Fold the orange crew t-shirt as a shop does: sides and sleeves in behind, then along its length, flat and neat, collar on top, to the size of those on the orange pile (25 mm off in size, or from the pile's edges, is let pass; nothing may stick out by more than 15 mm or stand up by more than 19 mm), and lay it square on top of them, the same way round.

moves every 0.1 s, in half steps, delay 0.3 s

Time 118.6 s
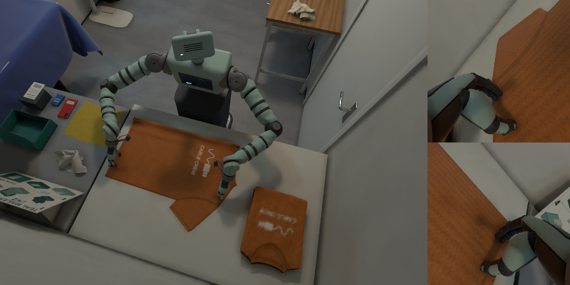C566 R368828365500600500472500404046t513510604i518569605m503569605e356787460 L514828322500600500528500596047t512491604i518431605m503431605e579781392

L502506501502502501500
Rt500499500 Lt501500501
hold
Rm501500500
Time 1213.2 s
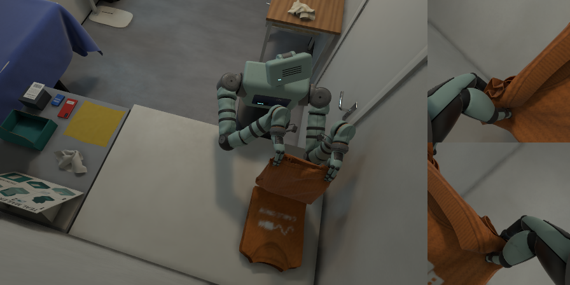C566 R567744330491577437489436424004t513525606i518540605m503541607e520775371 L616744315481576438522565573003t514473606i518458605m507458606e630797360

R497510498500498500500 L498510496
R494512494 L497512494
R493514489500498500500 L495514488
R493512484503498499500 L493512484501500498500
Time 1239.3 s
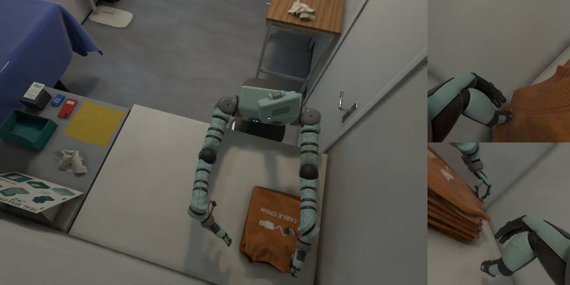C566 R516811262533588466560452436045t513511604i518568605m504568605e495800361 L589810231486588455526547584015t513476605i517448605m504448605e621798339

L501482510
L501482510
L503482511497500501500t500499500
L504482509
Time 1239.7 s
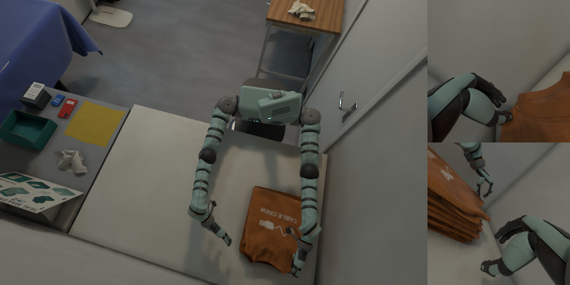C566 R516811262533588466560452436045t513511604i518568605m504568605e495800361 L589806231485587454526549584015t512476605i517448605m504448605e622796339

L502488508
hold
hold
hold
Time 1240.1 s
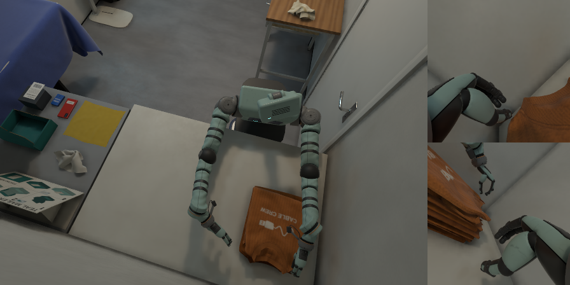C566 R516811262533588466560452436045t513511604i518568605m504568605e495800361 L589803231485587453526550583013t513474605i517448605m504448605e622796339

hold
hold
L504498509
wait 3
R514486504502508501500t500506500i500495500m500495500 L507486520505500499500
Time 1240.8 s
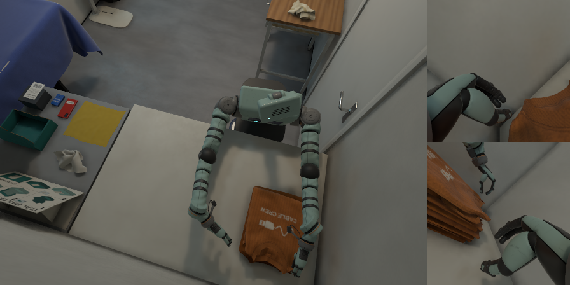C566 R516811262533588466560452436045t513511604i518568605m504568605e495800361 L589802231485587453526550583013t513474605i517448605m504448605e622796339

R528474500503516502500t500512500i500489500m500489500 L513476533512500495500
R533470498503520502500t500513500i500488500m500488500 L516472537515500495500
R533470498503520502500t500511500i500489500m500489500 L514472536515500495500
R533470498503520502500t500504499i500497499m500498499 L511474534515500495500
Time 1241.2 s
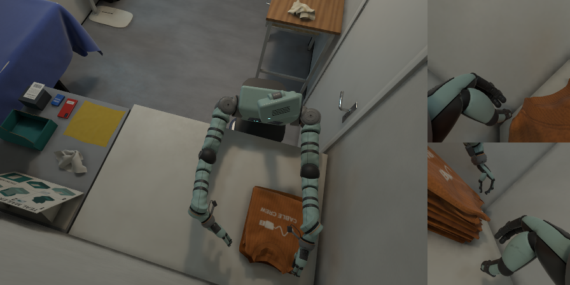C566 R517810262532588466558453434043t513511604i518567605m504567605e495801361 L590801232485588454526548584013t513474605i517448605m504448605e622797339

R532470497503520502500t500499500i500498500m500498500 L511474534515500495500
R530472496503518502500t500501500 L512474535514500496500
R532472497503518502500t501508498i500494499m500496499 L512476535516498496500
R532484497503520502500t500501500i500498500m500498500 L511478534516500496500
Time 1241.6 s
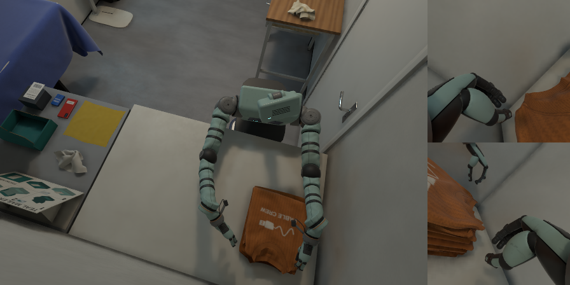C566 R524804260525590464548456424017t513524604i518554605m504555605e496801361 L593796239489593464528538588013t513474605i517448605m504448605e623796339

R530498496502520504500t500502500i500498500m500499500 L511480534515500495500
R533506496502518504500t501508498i500494498m500497499 L512484535515500495500
R533504496503518502500t500500501i500499500m500499500 L511484534515500495500
R530504496503520502500t501508498i500495498m500496499 L512482532515500495500
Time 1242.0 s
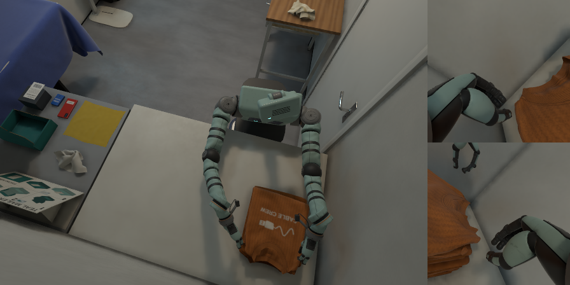C566 R530799259518591464537460416011t513528603i518551605m504553605e500797360 L595791246492596475528526592013t513474605i517448605m504448605e623793339

R530504496505520503500t499495502i500504502m500501501 L511482534515500495500
R532504497505520503500t499496501 L512484535515500495500
R529504498503518502500i500504501 L512484532514500496500
R518502501501510503500 L507488520
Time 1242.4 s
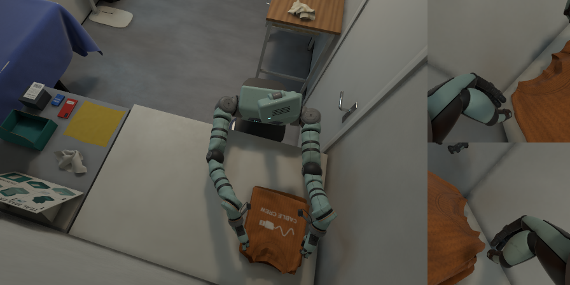C566 R537801256511593464525463411007t513530604i518549604m504551605e505796358 L598788253496599485529515594013t513474605i517448605m504448605e622790339

Rt500499500 L501494510504500498500
hold
hold
hold
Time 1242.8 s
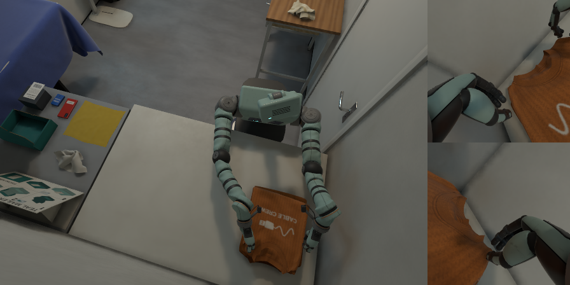C566 R542803255506594466515466407012t513527604i518552605m504552605e513793357 L600786258498600494529506595013t513474605i517448605m504448605e622787340

hold
R500496504
R502496504 L498498503
R501496505
hold
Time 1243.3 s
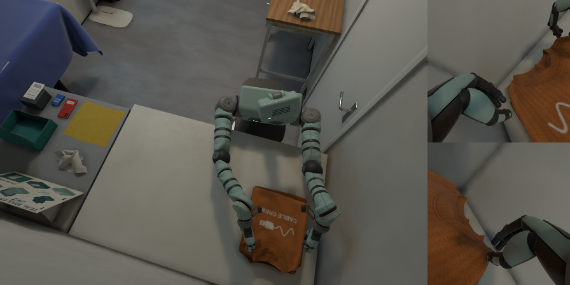C566 R543803255505594466515466407013t513527604i518552605m504552605e513793357 L600786258499600495529505595013t513474605i517448605m504448605e622787340

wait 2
R500500504
R499504506
R499506506501500498500
R499508506
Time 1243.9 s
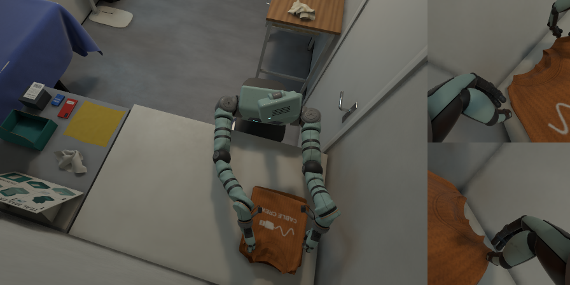C566 R543803255505594466515466407013t513527604i518552605m504552605e513793357 L600786258499600495529505595013t513474605i517448605m504448605e622786340

R499508506
R499508506
R500508504
R500508504
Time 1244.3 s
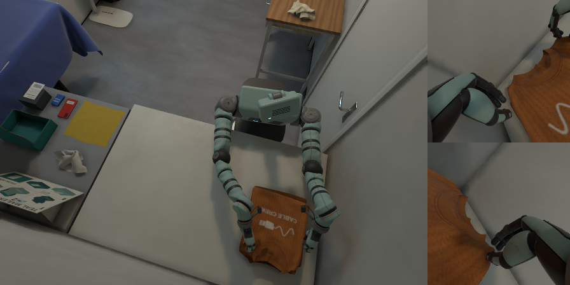C566 R543805255505594466515466407013t513527604i518552605m504552605e513794357 L600786258499600495529505595013t513474605i517448605m504448605e622786340

R499508506
R497508505
R497508505
R500508504
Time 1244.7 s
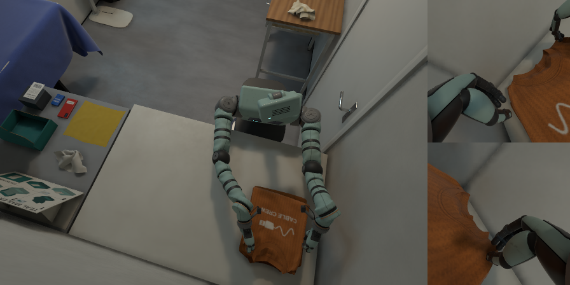C566 R543807255505594466515466407013t513527604i518552605m504552605e512796357 L600786258499600495529505595013t513474605i517448605m504448605e622786340

R500508504
R500508507
R499508506
R498510503
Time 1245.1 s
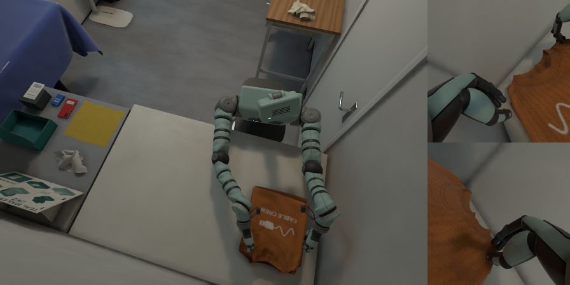C566 R542810255505594466515466407013t513527604i518552605m504552605e512798358 L600786258499600495529505595013t513474605i517448605m504448605e622786340

R500512504
R500508504
R499496502t501496501
Rt501495502
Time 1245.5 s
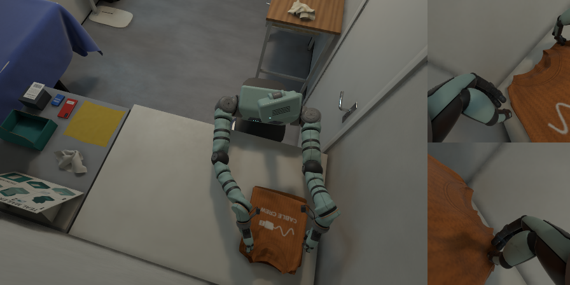C566 R542811255505594466515466407011t513528604i518552605m504552605e511799358 L600786258499600495529505595013t513474605i517448605m504448605e622786340

Rt500495502
hold
Rt500496501
hold
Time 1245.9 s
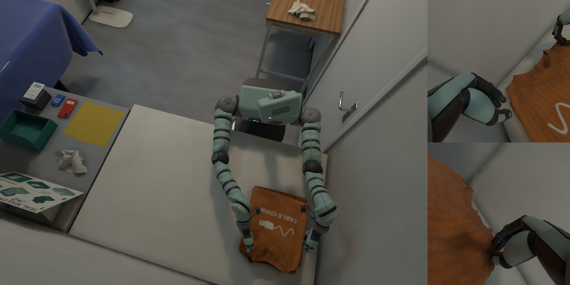C566 R542811255505594467515466407011t513528604i518552605m504552605e511799358 L600786258499600495529505595013t513474605i517448605m504448605e622786340

R498496503t501495501
R500486504
R500478504
R499472506t500497500
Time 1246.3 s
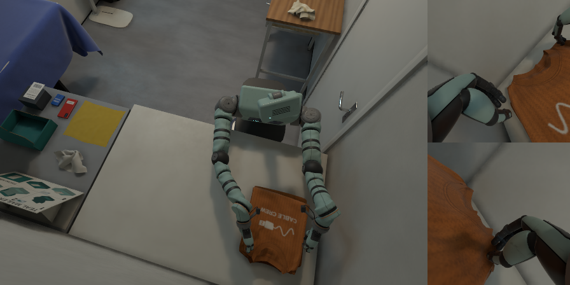C566 R542811255505594466515466407012t513528605i518552605m504552605e511799358 L600786258499600495529505595013t513474605i517448605m504448605e622786340

R500476507t500500499
Rt499502499
R500496504t499503499
hold
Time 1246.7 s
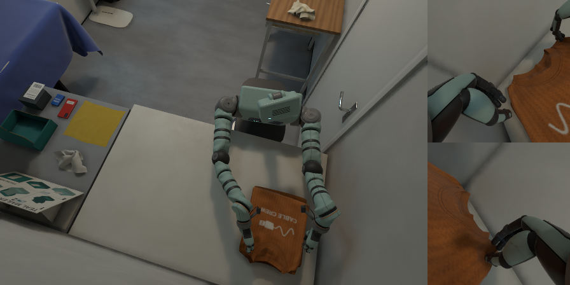C566 R542807255506594466515466407016t513523605i518552605m504552605e512797357 L600786258499600495529505595013t513474605i517448605m504448605e622786340

hold
R499496506t500501500
hold
R499500506
R499506506
R499508506
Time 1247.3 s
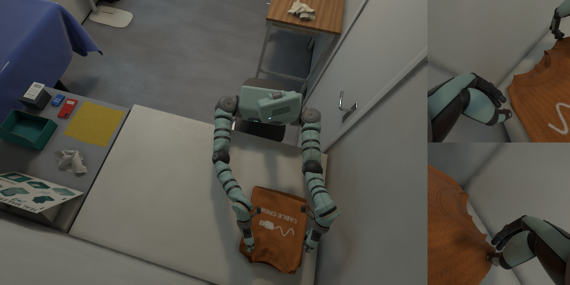C566 R542806255505594466515466407013t513526604i518552605m504552605e512796357 L600786258499600495529505595013t513474605i517448605m504448605e622786340

R497508505
R499508506
R500508504
R500508504498502499500
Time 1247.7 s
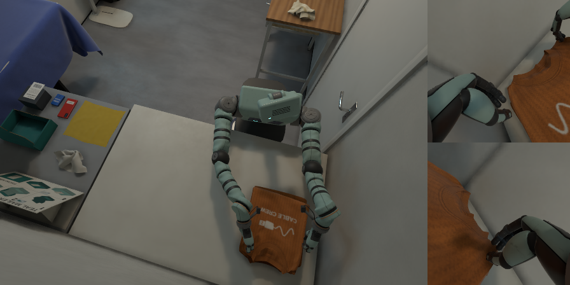C566 R542808255505594466515466407013t513527604i518552605m504552605e512797358 L600786258499600495529505595013t513474605i517448605m504448605e622786340

R499508506
R497508505
R497508505
R499512506
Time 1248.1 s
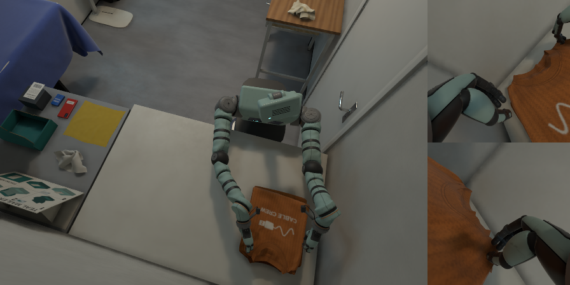C566 R542811255505594466514465407012t513527604i518552605m504552605e511799358 L600786258499600495529505595013t513474605i517448605m504448605e622786340

R500498504t500497501
hold
Rt500495501
Rt500495501
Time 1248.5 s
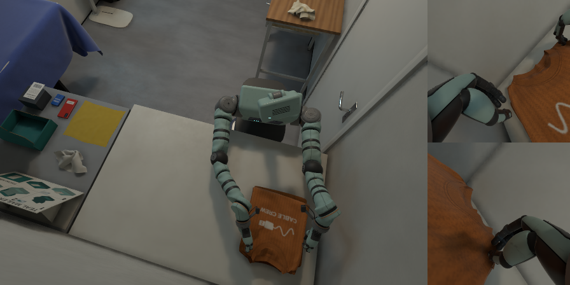C566 R542812255505594465514465407009t513530603i518552605m504552605e510801358 L600786258499600495529505595013t513474605i517448605m504448605e622786340

hold
Rt500495501
hold
R501490503t499494501
R501480503
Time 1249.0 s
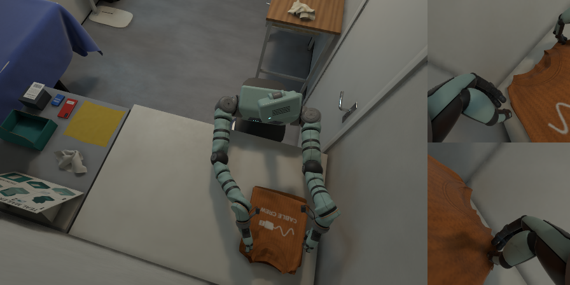C566 R542811255505594466514465407011t513528604i518552605m504552605e510800358 L600786258499600495529505595013t513474605i517448605m504448605e622786340

R500472504t499495501
R499470506t500498501
R500468507t500502500
R500468507t501504499
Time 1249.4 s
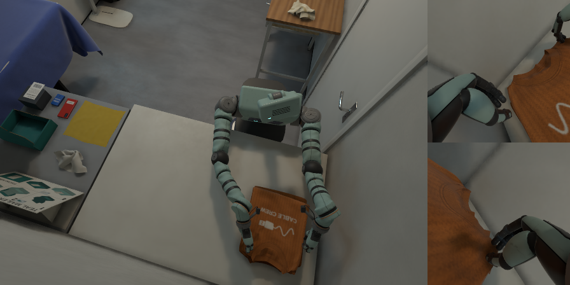C566 R542809255505594466514465407016t512524605i518552605m504552605e511799358 L600786258499600495529505595013t513474605i517448605m504448605e622786340

R500478504
hold
Rt500501500
hold
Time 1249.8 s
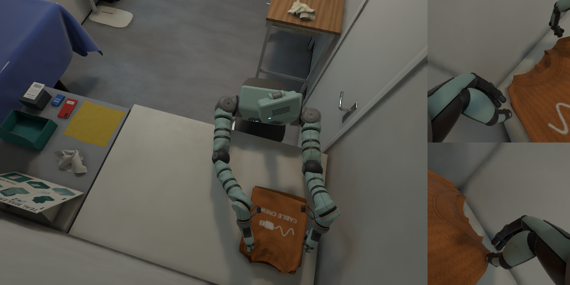C566 R542803255505594466514465407014t513525605i518552605m504552605e512795357 L600786258499600495529505595013t513474605i517448605m504448605e622786340

Rt500498500i500502500m500502500
R506494513504504500500t500493500i500508500m500508500
R517492523512512500500t500487500i500513500m500513500
R525492528514516499500t500483500i500516500m500517500
R527490529516516500500t500482500i500518500m500518500
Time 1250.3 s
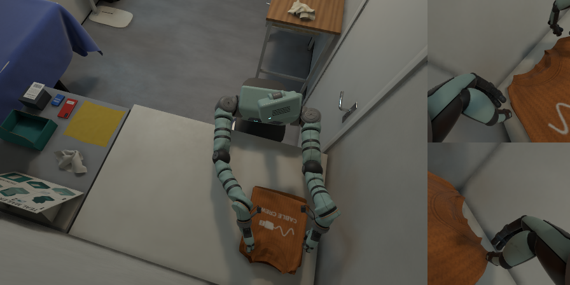C566 R542803255505594466514465407013t513526604i518552605m504552605e512794357 L600786258499600495529505595013t513474605i517448605m504448605e622786340

R525492528516516500500t500484500i500515500m500515500
R525492528514518499500
R524496530516518500500
R524500530516516500500
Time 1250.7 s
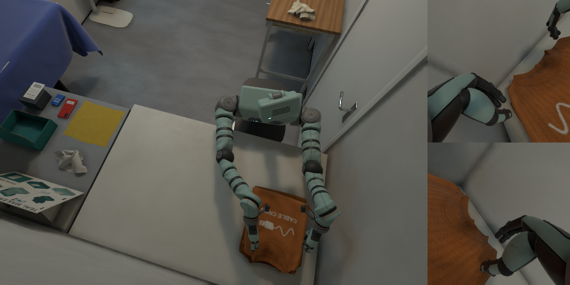C566 R547801260502597477502476403052t513507605i518572605m504572606e517791357 L600786258499600495529505595013t513474605i517448605m504448605e622786340

R523502529516516500500
R524502530514516499500
R524504530514516499500
R523504529516516500500
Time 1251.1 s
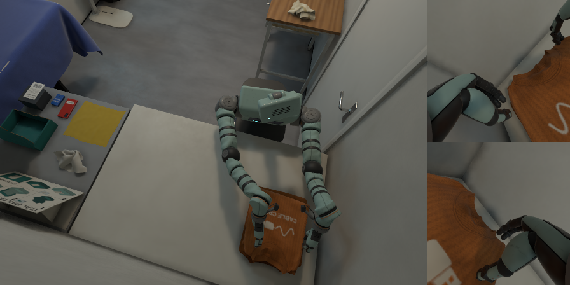C566 R553802266501599488489488401067t513500605i518579605m504579606e524787358 L600786258499600495529505595013t513474605i517448605m504448605e621786340

R517502523512512500500
hold
hold
hold
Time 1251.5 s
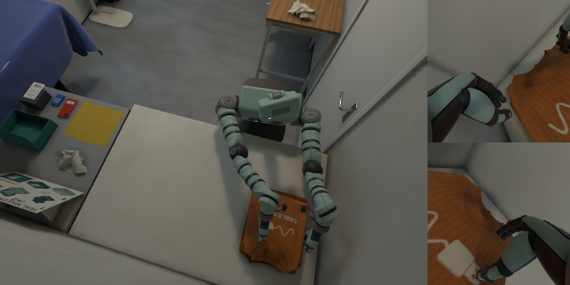C566 R558803271500600499477500403067t513499605i518579605m504579606e533782359 L600786258499600495529505595013t513474605i517448605m504448605e622786340

hold
hold
R497500510
R497504510
R497508510
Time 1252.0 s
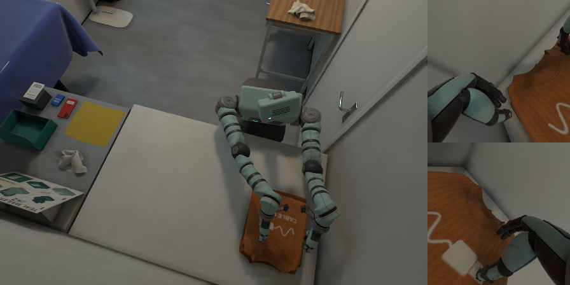C566 R559803271501600500476500403067t513499605i518579605m504579606e536780360 L600786258499600495529505595013t513474605i517448605m504448605e622786340

R498510508
R498510508
R498508508
R496508507
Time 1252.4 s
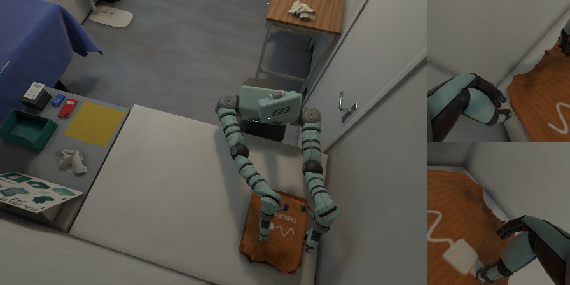C566 R559804271500600500476500403067t513499605i518579605m504579606e534782359 L600786258499600495529505595013t513474605i517448605m504448605e622786340

R498510508
R498510508
R498508508
R496508507
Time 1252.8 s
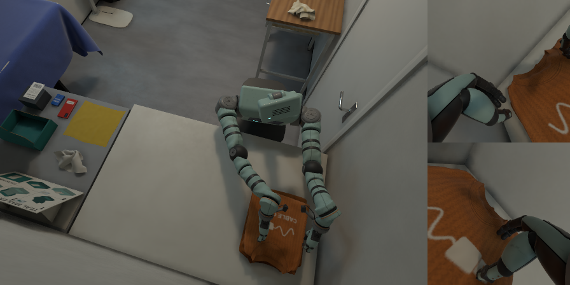C566 R559806271500600500476500403067t513499605i518579605m504579606e533785359 L600786258499600495529505595013t513474605i517448605m504448605e622786340

R496508507
R498508508499500502500
R498510508
R498510508
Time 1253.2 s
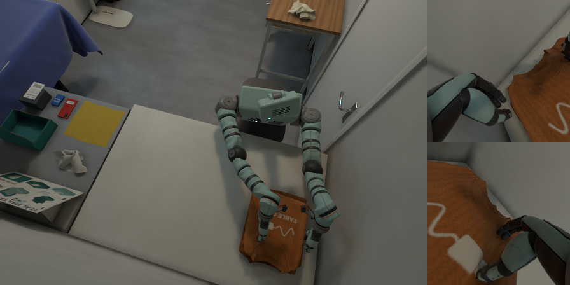C566 R559809271500600500476500403067t513499605i518579605m504579605e532787358 L600786258499600495529505595013t513474605i517448605m504448605e622786340

R497510505
R497512505
R497498505
hold
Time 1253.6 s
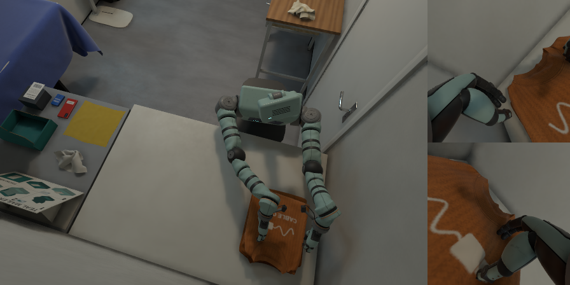C566 R559812272499600500476500403067t513499605i518579605m504579605e531790358 L600786258499600495529505595013t513474605i517448605m504448605e622786340

hold
hold
Rt500501500
hold
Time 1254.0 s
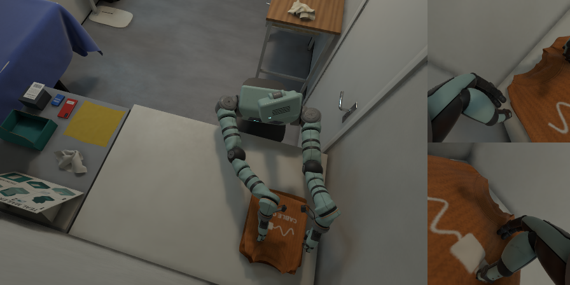C566 R559812271500600500476500403067t513499604i518579605m504579605e531790358 L600786258499600495529505595013t513474605i517448605m504448605e622786340

Rm499500500
R497492505
R496480507
R498472508t500501500
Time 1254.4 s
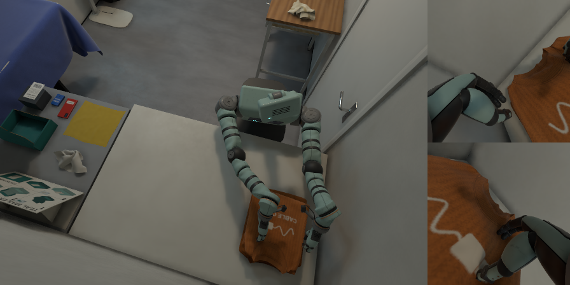C566 R559812271500600500476500403067t513499604i518579605m504579605e531790358 L600786258499600495529505595013t513474605i517448605m504448605e622786340

R499470506
R499468506m501500500
R498470508
R497480510
